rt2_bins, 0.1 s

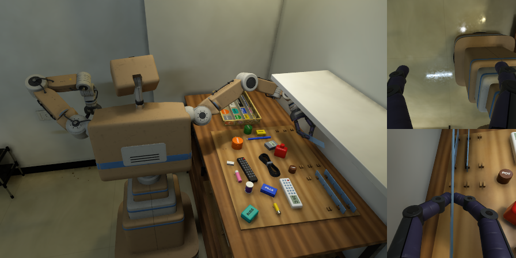R -88 -804 119, -81 -16 -56, -5 98 -21, 0, tips 0 -6 145, 0 7 146. L 307 270 25, 0 0 -100, 0 -100 0, 126, tips 0 75 146, 0 -74 147. Base. Camera -928 -66 882, 78 -15 -60, -18 -98 1

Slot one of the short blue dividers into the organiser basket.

0 149 130 127 142 127 146 255 128 128 128 128 128 128 128 128 128 128 128 128 0 128 128 128 128 128 128 128 128 128
